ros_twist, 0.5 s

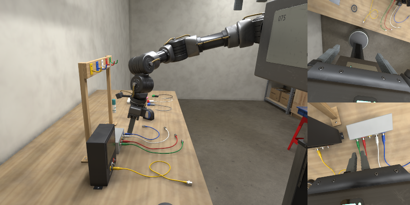R 634 -182 111, 25 -1 -97, -5 -100 0, 13. L 310 68 578, 0 0 -100, 0 -100 0, 110. Base. Camera 559 595 479, -3 -95 -30, -100 3 1

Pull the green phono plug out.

right_twist: {linear: {x: 0.017, y: 0.000, z: -0.057}, angular: {x: 0.00, y: 0.00, z: 0.00}}
right_gripper: {position: 0.013}
left_twist: {linear: {x: 0.000, y: 0.000, z: 0.000}, angular: {x: 0.00, y: 0.00, z: 0.00}}
left_gripper: {position: 0.110}
cmd_vel: {linear: {x: 0.000, y: 0.000}, angular: {z: 0.000}}
